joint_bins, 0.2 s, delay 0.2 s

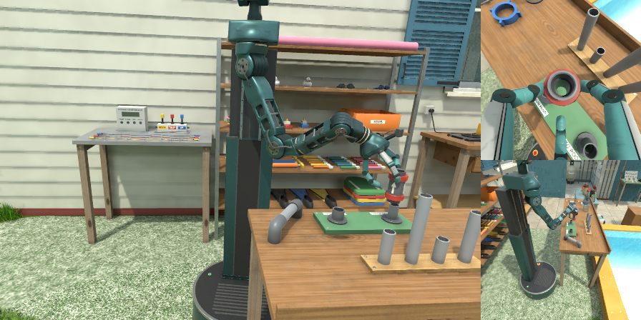R joints -51 24 101 44 -74 105, 361 495 188, 29 54 -79, 57 -76 -30, 68, tips 0 -35 152, 35 20 155, -44 26 153. Torso joints 741. Base. Camera 1332 65 502, -96 -7 -28, -9 100 4

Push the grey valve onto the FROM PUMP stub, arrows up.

117 126 126 119 137 131 91 128 128 128 128 128 128 128 128 128 128 128 128 128
